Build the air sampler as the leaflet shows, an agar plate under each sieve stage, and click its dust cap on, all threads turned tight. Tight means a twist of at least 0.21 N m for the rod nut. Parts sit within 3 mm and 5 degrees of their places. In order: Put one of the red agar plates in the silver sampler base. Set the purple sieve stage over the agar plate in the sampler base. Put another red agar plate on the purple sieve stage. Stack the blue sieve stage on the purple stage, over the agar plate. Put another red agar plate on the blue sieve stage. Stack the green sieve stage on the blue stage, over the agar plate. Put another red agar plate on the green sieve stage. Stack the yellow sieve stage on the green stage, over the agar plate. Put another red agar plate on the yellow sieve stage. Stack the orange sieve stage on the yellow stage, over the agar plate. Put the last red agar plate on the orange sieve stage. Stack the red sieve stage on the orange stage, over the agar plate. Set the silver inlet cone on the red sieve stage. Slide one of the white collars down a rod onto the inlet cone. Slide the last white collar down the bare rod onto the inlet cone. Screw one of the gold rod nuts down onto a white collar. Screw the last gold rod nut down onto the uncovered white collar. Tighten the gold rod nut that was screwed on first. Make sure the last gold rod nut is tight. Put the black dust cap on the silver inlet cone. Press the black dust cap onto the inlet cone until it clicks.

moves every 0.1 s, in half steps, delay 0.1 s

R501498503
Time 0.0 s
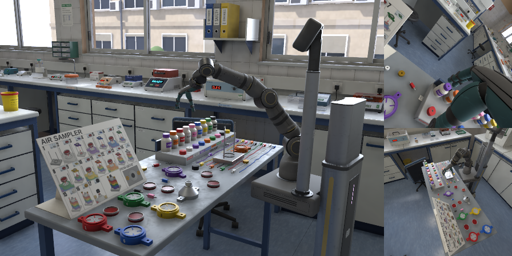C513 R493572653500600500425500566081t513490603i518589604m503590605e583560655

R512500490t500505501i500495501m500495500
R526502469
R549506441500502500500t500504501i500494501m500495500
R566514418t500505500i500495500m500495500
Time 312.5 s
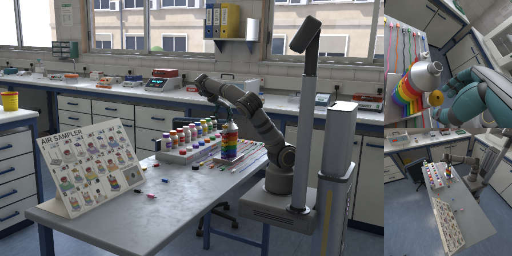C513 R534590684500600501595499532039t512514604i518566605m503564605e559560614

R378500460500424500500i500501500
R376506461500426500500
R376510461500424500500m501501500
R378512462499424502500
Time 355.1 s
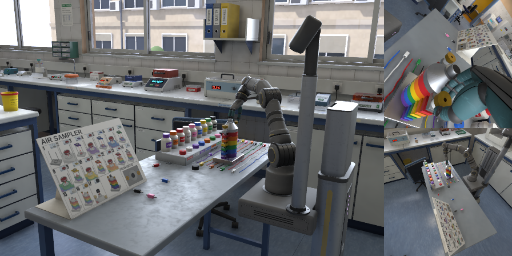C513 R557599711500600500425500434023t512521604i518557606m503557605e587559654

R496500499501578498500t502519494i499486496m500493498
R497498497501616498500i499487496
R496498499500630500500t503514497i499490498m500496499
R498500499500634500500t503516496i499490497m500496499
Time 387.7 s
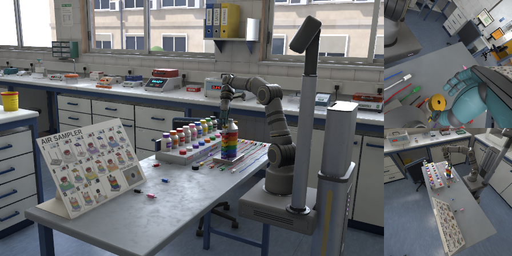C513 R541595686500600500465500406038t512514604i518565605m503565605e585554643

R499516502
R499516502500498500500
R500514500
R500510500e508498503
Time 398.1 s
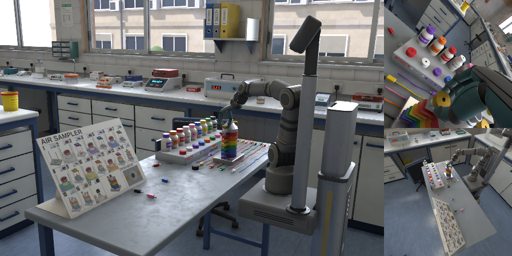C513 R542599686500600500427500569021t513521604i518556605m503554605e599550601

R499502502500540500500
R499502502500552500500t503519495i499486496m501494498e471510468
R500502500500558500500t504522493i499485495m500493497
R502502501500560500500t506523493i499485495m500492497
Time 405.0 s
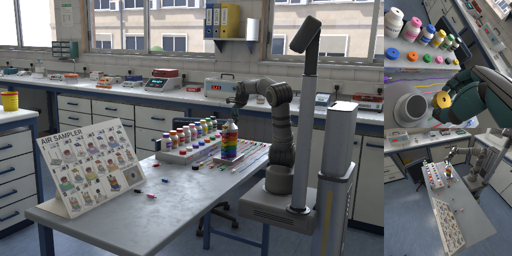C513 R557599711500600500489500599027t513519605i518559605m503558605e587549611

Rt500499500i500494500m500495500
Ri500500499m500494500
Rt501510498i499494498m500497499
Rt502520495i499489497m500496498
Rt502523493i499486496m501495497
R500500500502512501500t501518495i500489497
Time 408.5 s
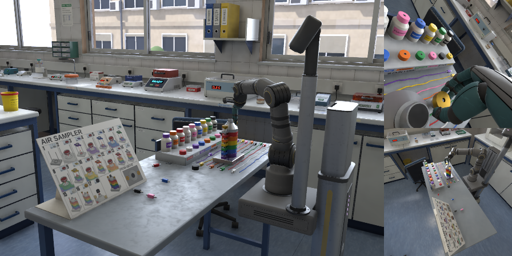C513 R557599711500600500504500600024t513520604i518557605m504555606e585549611

Rt502523493i499486495m500494496
Rt502524492i499485495m500492496
R500500500500512500500t502524492i499484495m500491497
R502502501500532500500t502523492m500491497e480504501
R503502499498550499500
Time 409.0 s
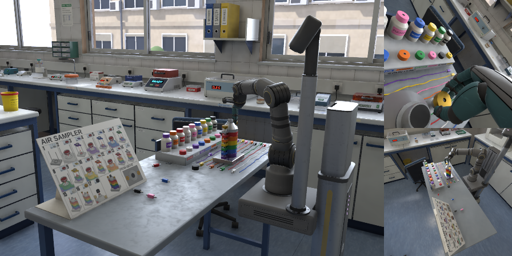C513 R556599711500600500507500600022t512522604i518556605m503556605e585549611

R504504499498558499500
R503502499500550500500
R500502500500530500500
hold
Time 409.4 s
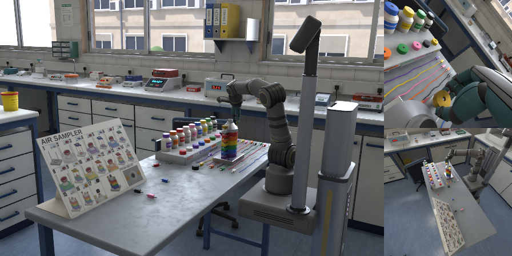C513 R557599711500600500538500593020t509523604i518556605m503554605e581550613

Rt507522493
hold
hold
R499502502500518500500
R500502500500534500500t508522493e474506512
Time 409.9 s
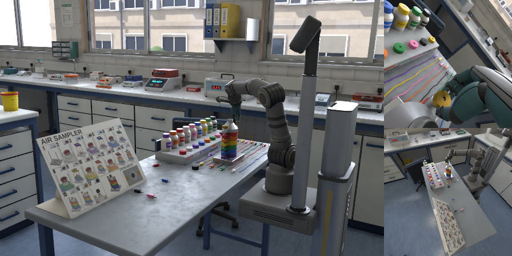C513 R557599711500600500541500591019t509523604i518556605m503554605e580550614

R500502500500532500500
hold
Rt510521493
hold
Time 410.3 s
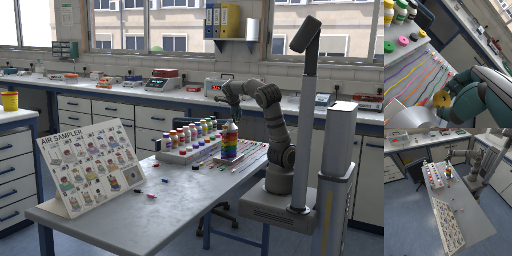C513 R557599711500600500555500584019t508523603i518556605m503553605e577551615

Rt511521492i499483494
R497502501500502500500
R497500501500514500500
R497500501500524500500t512522493
R497500501500522500500
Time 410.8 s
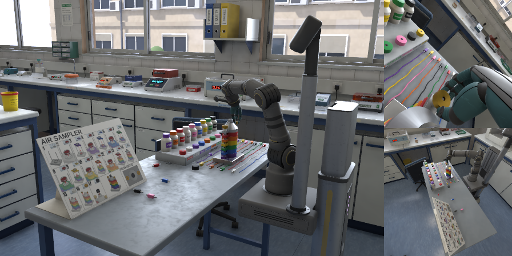C513 R557599711500600500560500580019t508523603i519556605m503553605e574552616

hold
Rt513522492
hold
R497502501500502500500t514522492
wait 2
R497500501t511517495i498487496m500495498
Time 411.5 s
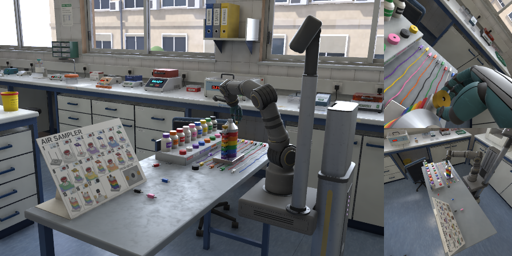C513 R557599711500600500564500577019t508523604i519556605m503554605e573552616

Rt504506499i499496499m500498500
R497498501t500499500i500501500m500501500
R498494499t500499500i500501500
R498474499500496500500t501498500i500501500m500501500
R496450494500490500500t501498500i500502500m500502500
R475426476500480500500t501494500i500505500m500506500
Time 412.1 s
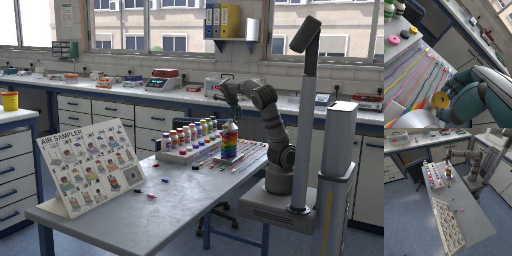C513 R557597711500600500563500577024t508521604i519559606m503556605e573552616

R449420454500470500500t503490501i499511500m500512500
R420442428500462500500t503490501m500511500
R403472410500460500500t503493501
R392502399498460499500
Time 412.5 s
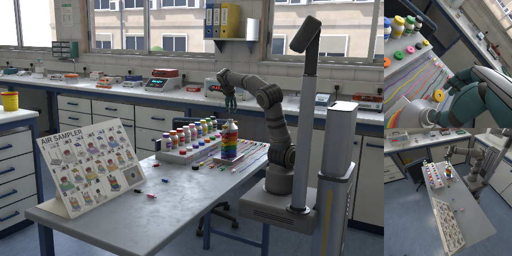C513 R546585701499600501547500588044t511511605i518568606m503568606e577551612

R392518399498460499500t502499500
R393534402498460499500
R396548405500458500500
R404568412500458500500
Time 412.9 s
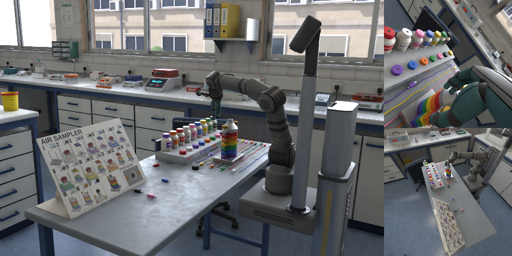C513 R524590681500600501520499598047t513510605i518569605m503569605e578553601

R412586421500460500500
R426606433497460501500
R439620446497460501500
R455632460497458501500
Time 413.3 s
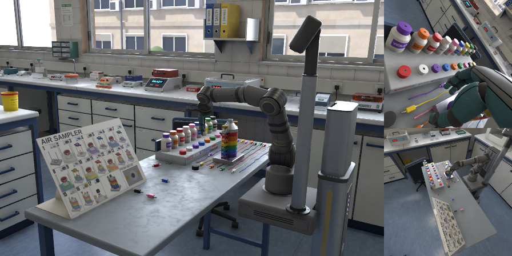C513 R510608668500600500495500600047t513510605i518569605m503569605e578554597

R468638471500460500500
R481626482500464500500
R490602492499472502500
R496562499499482502500
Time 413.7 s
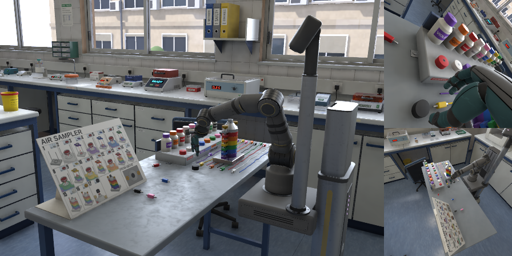C513 R505628663501600500474500597047t513510605i518569605m503569605e576555597

hold
R501506503
hold
hold
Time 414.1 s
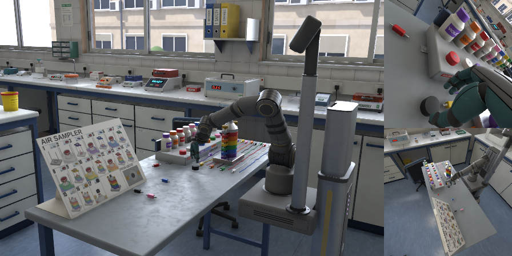C513 R505634663500600500469500595047t513510605i518569605m503569605e574555597

hold
hold
hold
R501500504
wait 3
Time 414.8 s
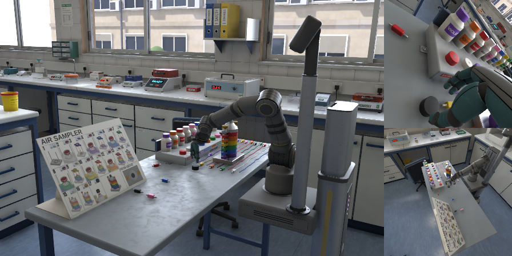C513 R505634664500600500469500595047t513510605i518569605m503569605e574555598

R499514502
R499530502
R499544502
R499548502
R499540502
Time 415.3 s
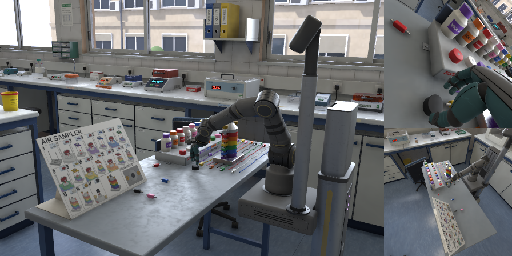C513 R505640664500600500469500595047t513510605i518569605m503569605e570557597

R499528502
R499514502
hold
hold
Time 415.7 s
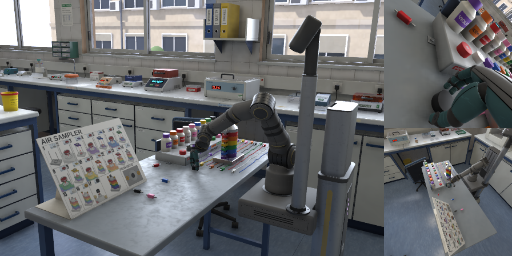C513 R505644664500600500469500595047t513510605i518569605m503569605e568558596

hold
Rt500505500i500495500m501495500
hold
Rt500505500i500495500m500495500
Rt500504500i500494500m500495500
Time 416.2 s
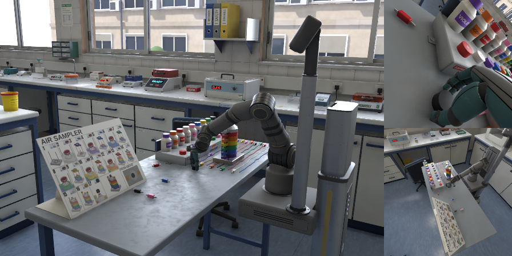C513 R505644664500600500469500595038t513514605i518565606m504565605e568558596

Rt500504500i500495500m500495500
Rt500504500i500494500m500495500
Rt500505500i500494500m500494500
Rt500500499i500494500m500494500
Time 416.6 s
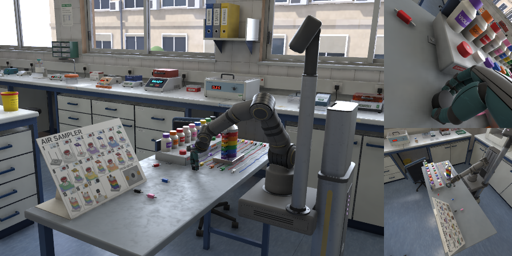C513 R505644664500600500469500595029t513517605i518559606m503559606e568558596

Rt500507499i499496499m500498499
Rt501516496i499493497m500497498
Rt502523494i499490496m500496497
Rt502520495
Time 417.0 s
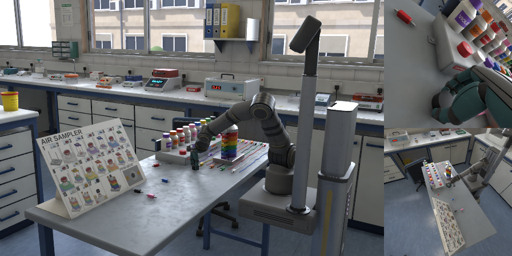C513 R505644664500600500469500595027t513518604i518557605m503558605e568558596

R501488503t501519495i499488497m500493498
R501466503500498500500
R501432503500494500500m501493498
R503398503500488500500
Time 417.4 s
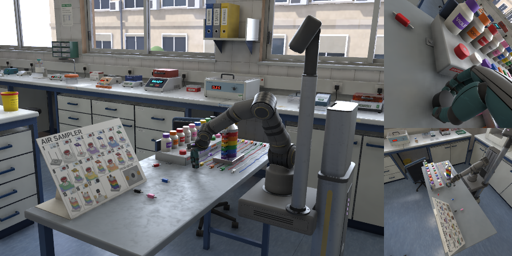C513 R505641664500600500468500595026t513519604i517558605m503558605e570558597

R509376510500484500500
R519368518498484499500
R529368525498484499500
R539370533499482497500
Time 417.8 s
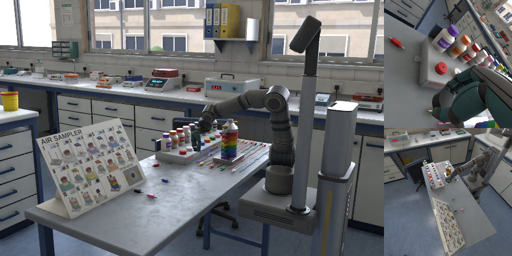C513 R508616666500600500459500591026t513519604i517558605m503558605e586550603

R551374542501482498500
R563384550500482500500
R574398561500482500500
R585412571500482500500
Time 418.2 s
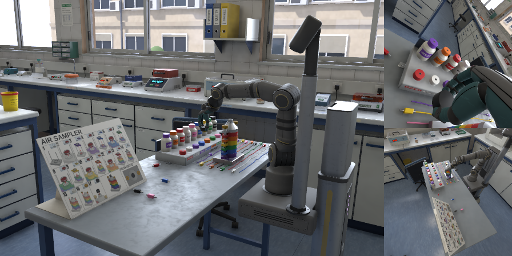C513 R517597673500600500450500586026t513519604i517558605m503558605e592550602

R595430579500482500500
R602446584500482500500
R605464585501482498500
R607476588501482498500
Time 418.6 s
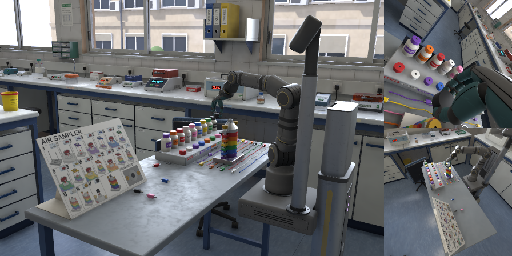C513 R536584689499600500439500579026t513519604i517558605m503558605e597549605

R589496573501486498500
R555520548500490500500
R524530521
R506522506
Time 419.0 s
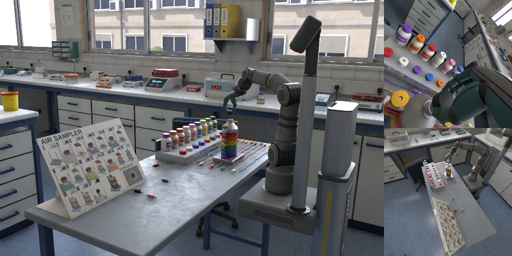C513 R548585698499600499433500574026t513519604i517558605m503558605e598548609

hold
R499502502
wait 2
R497508501
R497516501e493502495
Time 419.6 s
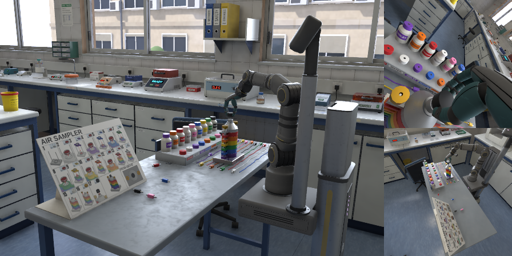C513 R549586698500600500433500575026t513519604i517558605m503558605e598548609

R498522499
R500522500
R497518501
R497516501t500519495
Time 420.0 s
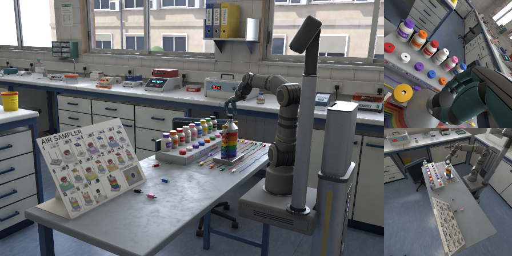C513 R549590698500600500433500575026t513519604i517558605m503558605e597548608

R499516502
R499518502
hold
R499516502
